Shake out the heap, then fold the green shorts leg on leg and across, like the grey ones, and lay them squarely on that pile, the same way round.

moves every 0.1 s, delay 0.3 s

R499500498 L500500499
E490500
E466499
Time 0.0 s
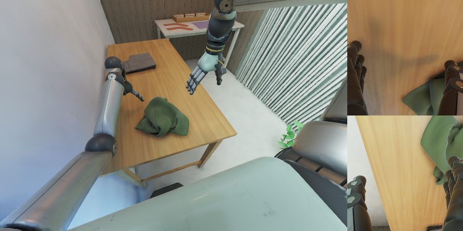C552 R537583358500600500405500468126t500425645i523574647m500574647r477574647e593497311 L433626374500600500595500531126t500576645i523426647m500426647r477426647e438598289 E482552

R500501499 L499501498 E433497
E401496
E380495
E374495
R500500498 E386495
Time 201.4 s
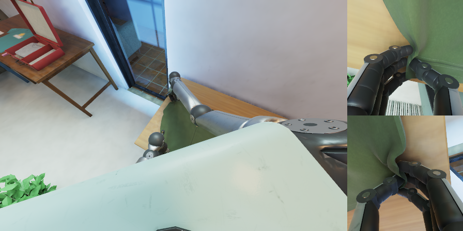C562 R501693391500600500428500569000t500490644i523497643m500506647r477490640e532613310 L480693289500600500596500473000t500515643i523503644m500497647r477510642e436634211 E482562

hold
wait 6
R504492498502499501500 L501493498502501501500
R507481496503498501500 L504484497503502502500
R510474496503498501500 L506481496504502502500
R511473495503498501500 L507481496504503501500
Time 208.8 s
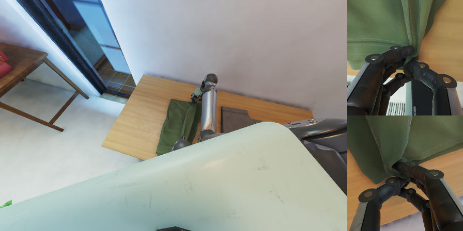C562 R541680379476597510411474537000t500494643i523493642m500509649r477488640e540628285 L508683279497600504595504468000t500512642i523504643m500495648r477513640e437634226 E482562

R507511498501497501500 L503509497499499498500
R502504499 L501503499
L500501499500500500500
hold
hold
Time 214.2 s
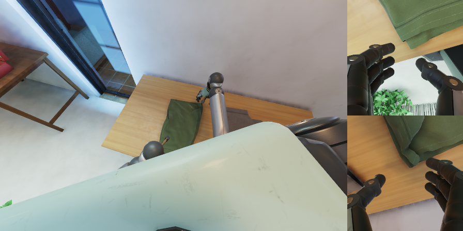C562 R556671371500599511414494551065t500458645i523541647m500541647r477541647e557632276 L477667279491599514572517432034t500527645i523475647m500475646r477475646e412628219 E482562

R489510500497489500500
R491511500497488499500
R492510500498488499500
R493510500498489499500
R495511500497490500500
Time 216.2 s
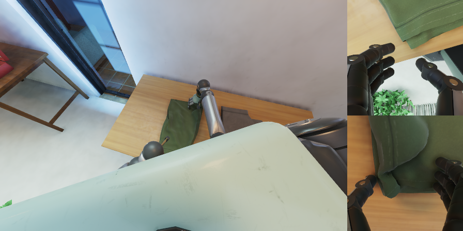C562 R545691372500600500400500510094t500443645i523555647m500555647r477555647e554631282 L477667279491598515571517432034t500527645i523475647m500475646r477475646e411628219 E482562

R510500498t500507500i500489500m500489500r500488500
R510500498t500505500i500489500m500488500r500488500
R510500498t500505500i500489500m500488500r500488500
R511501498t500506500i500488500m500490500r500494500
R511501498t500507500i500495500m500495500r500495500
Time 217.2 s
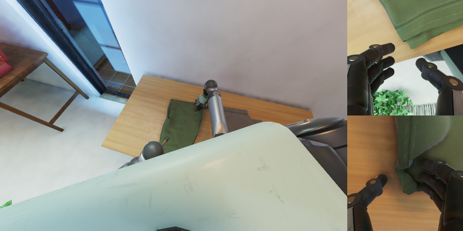C562 R556691371500600500401500510052t500462645i523532647m500532647r477532647e556631281 L477667279491598515571517432034t500527645i523475647m500475646r477475646e411628219 E482562

R510500499i500502500
R510501498
R509501498t500501500m500501500
R510500498
R510498499
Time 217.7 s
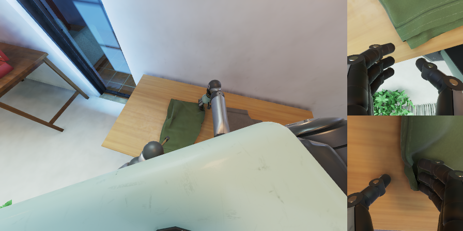C562 R562691371500600500401500510045t500467645i523529647m500530647r477529647e558631281 L477667279491598515571517432034t500527645i523475647m500475646r477475646e411628219 E482562

R510496499
R510493499m500499500
R510490499
R507487499500502500500
R505485498500504500500
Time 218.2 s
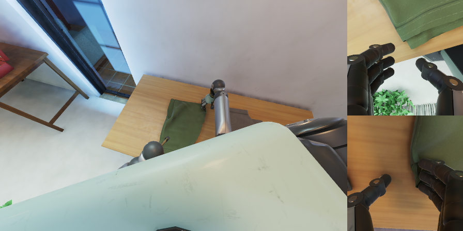C562 R567690371500600500401500510045t500468645i523530647m500531647r477529647e559631281 L477667279491598515571517432034t500527645i523475647m500475646r477475646e411628219 E482562

R503481495500508500500
R502477493500511499500
R500473491500512499500
R499472491500512500500e502501497
R499482494500508500500
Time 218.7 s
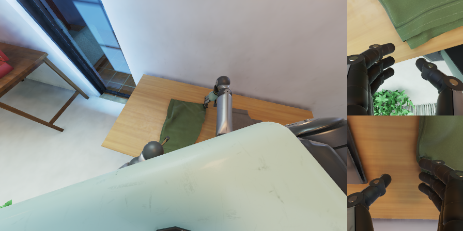C562 R571681370500600500402500519044t500468645i523530647m500530647r477529647e558631281 L477667279491598515571517432034t500527645i523475647m500475646r477475646e411628219 E482562

R499494497
hold
hold
hold
hold
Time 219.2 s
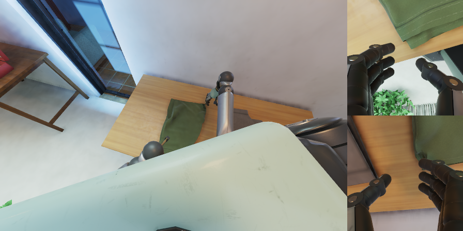C562 R570671367500600501405500532044t500468645i523530647m500530647r477529647e559632279 L477667279491598515571517432034t500527645i523475647m500475646r477475646e411628219 E482562

R484502499500499500500
R467505500
R460506500500499500500
R460505500500498500500
R461505500
R462505501500498501500
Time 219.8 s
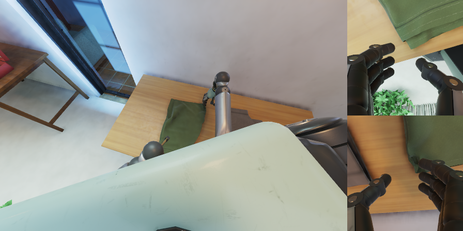C562 R563672367500600500405500532044t500468645i523530647m500530647r477529647e557632279 L477667279491598515571517432034t500527645i523475647m500475646r477475646e411628219 E482562

R462505501
R461505500500499500500
R460505500501499500500
R461505500501498501500
R461505500500498501500
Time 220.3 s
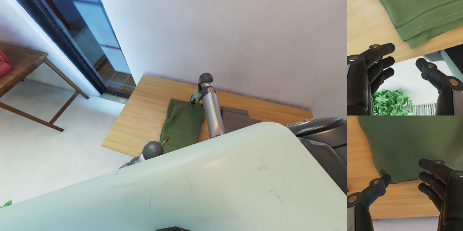C562 R542675368500600500404500529044t500468645i523530647m500530647r477529647e553632279 L477667279491598515571517432034t500527645i523475647m500475646r477475646e411628219 E482562

R461505500
R462505501500499500500
R462505500
R461505500500498501500
R464505500
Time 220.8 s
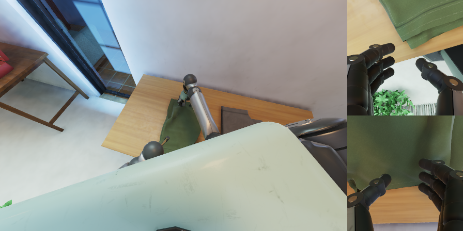C562 R521677368500600500404500526044t500468645i523530647m500530647r477529647e548630283 L477667279491598515571517432034t500527645i523475647m500475646r477475646e411628219 E482562

R478503500501499500500
hold
hold
R501500499
R500501499t500498500i500502500m500502500r500502500
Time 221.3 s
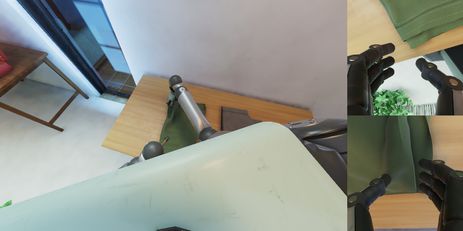C562 R502680368501600500403501524044t500468645i523530647m500530647r477529647e543628287 L477667279491598515571517432034t500527645i523475647m500475646r477475646e412628219 E482562

R500506499i500503500r500503500
R501512498
R502514497
R502514497m500501500
R501514498
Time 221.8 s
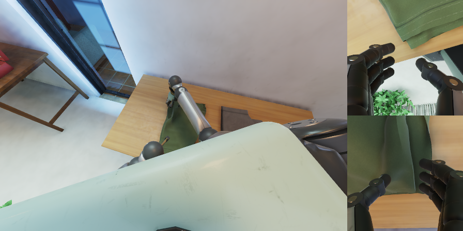C562 R502681368500600500403500524046t500467645i523531647m500531647r477531647e542628287 L477667279491598515571517432034t500527645i523475647m500475646r477475646e411628219 E482562

R501514498
R501514498
R502514497
hold
R501503499
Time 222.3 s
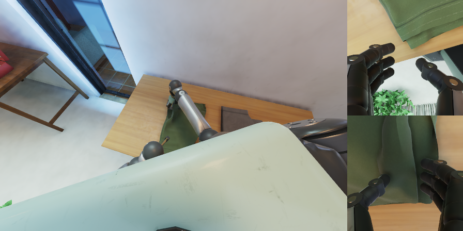C562 R503688367500600500403500524048t500466645i523532647m500532647r477532647e543628286 L477667279491598515571517432034t500527645i523475647m500475646r477475646e411628219 E482562

hold
hold
R500500499t500501500i500498500m500498500r500498500
Rt500505500i500495500m500495500r500495500
hold
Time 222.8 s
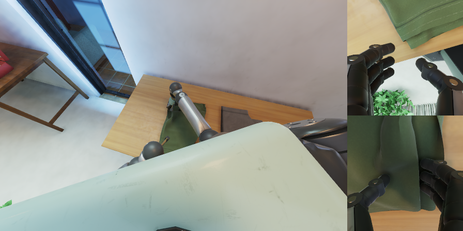C562 R503692367500600500403500524048t500466645i523532647m500532647r477532647e543629286 L477667279491598515571517432034t500527645i523475647m500475646r477475646e412628219 E482562

Ri500495500m500495500r500495500
Rt500505500i500495500m500494500r500495500
Rt500505500i500495500m500494500r500495500
Ri500495500m500494500r500495500
Rt500505500i500495500m500494500r500495500
Rt500505500i500495500m500494500r500495500
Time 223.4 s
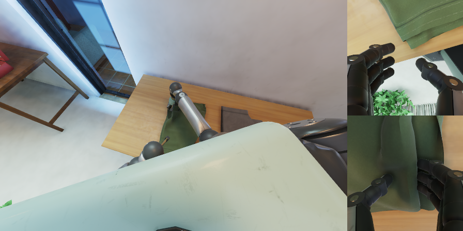C562 R503691367500600500403500524036t500472645i523526647m500525647r477525647e543629286 L477667279491598515571517432034t500527645i523475647m500475646r477475646e412628219 E482562

Ri500495500m500494500r500495500
Rt500505500i500495500m500494500r500495500
Rt500505500i500495500m500494500r500495500
Rt500505500i500495500m500494500r500495500
Rt500505500i500495500m500494499r500495500
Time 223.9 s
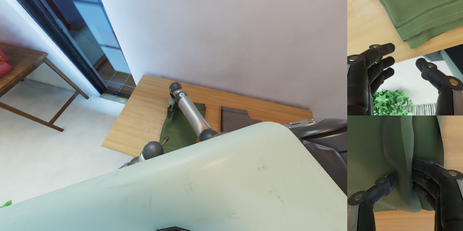C562 R503691367500600500403500524022t500477645i523519647m500517647r477519647e543629286 L477667279491598515571517432034t500527645i523475647m500475646r477475646e412628219 E482562

Rt500505500i500495500m500493499r500495500
Rt500505500i500495500m500494499r500495500
Rt500506500i500495500m500494500r500495500
Rt500506500i500495500m500495500r500494500
Rt500506500i500494500m500494500r500494500
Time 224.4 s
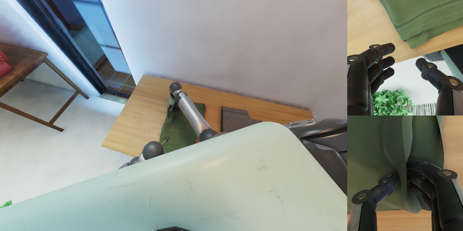C562 R503691367500600500403500524009t500483645i523512647m500510647r477512647e543629286 L477667279491598515571517432034t500527645i523475647m500475646r477475646e412628219 E482562

Rt500506499i500494499m500493499r500494499
Rt500507500i500494500r500494500
Rt500503498i500499499m500496498r500499499
Rt500513494i500494497m500490495r500494497
Rt500523487i500489494m500484492r500489494
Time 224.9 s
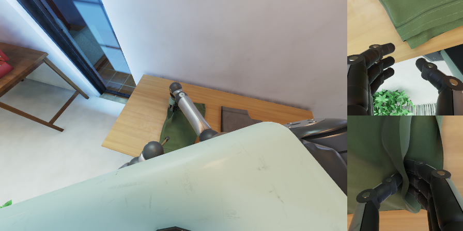C562 R503691367500600500403500524001t500487646i523505647m500506648r477505647e543629286 L477667279491598515571517432034t500527645i523475647m500475646r477475646e412628219 E482562

Rt500530483i500485493m500480491r500485493
Rt500528484i500489495
Rm500478490r500493496
Rr500497498
hold
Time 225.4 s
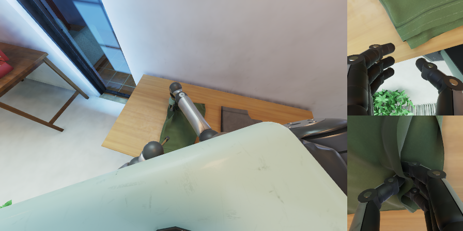C562 R503691367500600500403500524000t500491645i523496643m500508648r477496643e543629286 L477667279491598515571517432034t500527645i523475647m500475646r477475646e412628219 E482562

Rr500499500
hold
hold
R500502500
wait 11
R500498500
R499495500
R498494500
R497494500
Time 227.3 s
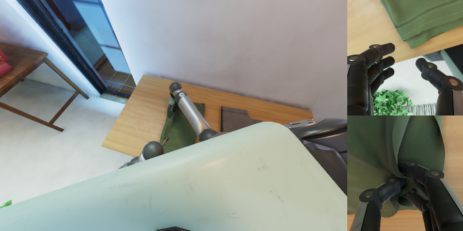C562 R503691367501600500403500524000t500493644i523493642m500509649r477490641e543629286 L477667279491598515571517432034t500527645i523475647m500475646r477475646e412628219 E482562

hold
hold
hold
hold
hold
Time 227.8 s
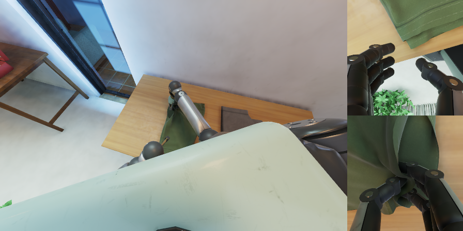C562 R502689367500600500403500524000t500494644i523493642m500510649r477490641e543628286 L477667279491598515571517432034t500527645i523475647m500475646r477475646e412628219 E482562

R497500501
R494501502
R492501502
R492501502
R492501502
R493501502
hold
R499500500
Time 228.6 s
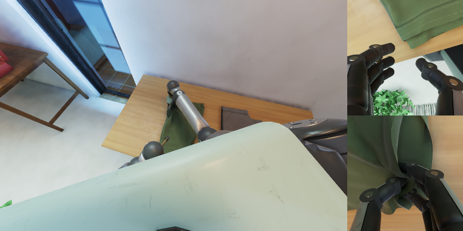C562 R499689368501600500403500524000t500494644i523493641m500510649r477490641e541627288 L477667279491598515571517432034t500527645i523475647m500475646r477475646e412628219 E482562

hold
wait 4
R499500500t500519488i500501500m500479491r500502501
R498500500t500503495i500514503m500495495r500516504
R497500500t500484500i500527505m500513498r500526505
R497500500t500476502i500531505m500513498r500530505
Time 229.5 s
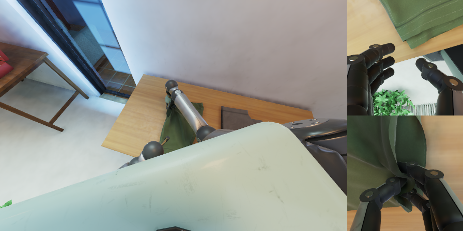C562 R497689369501600500403500524000t500494644i523492641m500510649r477490641e540627289 L477667279491598515571517432034t500527645i523475647m500475646r477475646e412628219 E482562

R497500500t500474503m500518499
R497500500t500484501i500514500m500511499r500516501
R497500500t500493500i500507500r500509500
R498500500t500499500m500502500
R498500500
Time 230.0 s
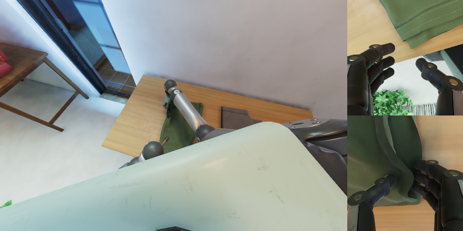C562 R495689369501600500403500524033t500474645i523523647m500524647r477521647e539626290 L477667279491598515571517432034t500527645i523475647m500475646r477475646e412628219 E482562

R497500500
R497500500
R497500500
hold
hold
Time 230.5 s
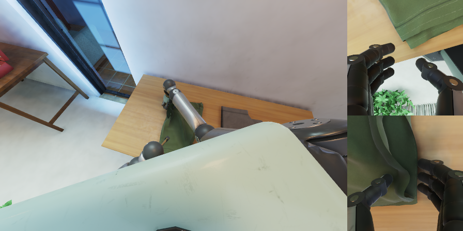C562 R494689370501600500403500524040t500471645i523528647m500528647r477528647e538625291 L477667279491598515571517432034t500527645i523475647m500475646r477475646e412628219 E482562

hold
hold
R498485499
R496472499
R497472499500501501500
R499479498
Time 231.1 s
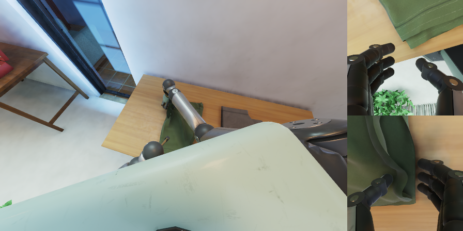C562 R493688370501600500403501524040t500471645i523528647m500528647r477528647e538625291 L477667279491598515571517432034t500527645i523475647m500475646r477475646e412628219 E482562

R501485497500503501500
R502489496501505501500
R505492494501505501500
R507492493501506502500
R509493491501506502500
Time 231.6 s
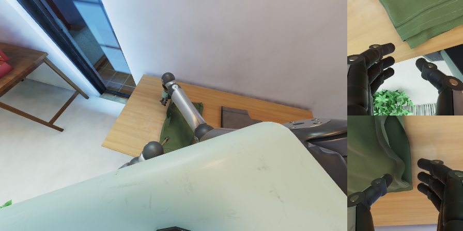C562 R492675369499600501404499527040t500471645i523528647m500528647r477528647e537625291 L477667279491598515571517432034t500527645i523475647m500475646r477475646e412628219 E482562

R510493490501506501500
R512494489501505501500
R514494488501505502500
R517495486500506502500
R518495485501506501500
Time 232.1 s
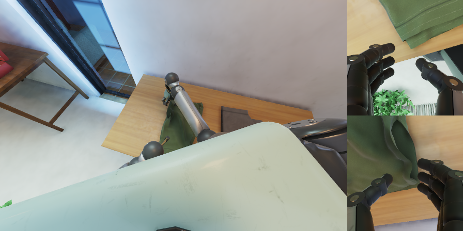C562 R496671365496600503407495537040t500471645i523528647m500528647r477528647e540628286 L477667279491598515571517432034t500527645i523475647m500475646r477475646e412628219 E482562

R520495484501505501500
R522496482501505501500e515506483
R524497481501506502500e516505481
R526497480501506502500e515505478
R527497478501505501500e513504476
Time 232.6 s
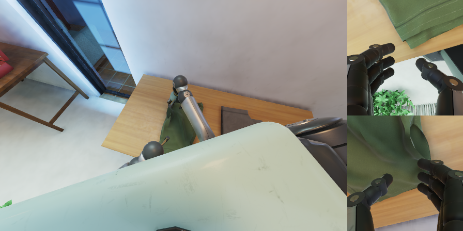C562 R506667358493600505412492547040t500471645i523528647m500528647r477528647e546632276 L477667279491598515571517432034t500527645i523475647m500475646r477475646e412628219 E482562

R529497477500505501500
R531498476500505501500
R533499475501506501500
R535499473501506501500
R536499472501505502500
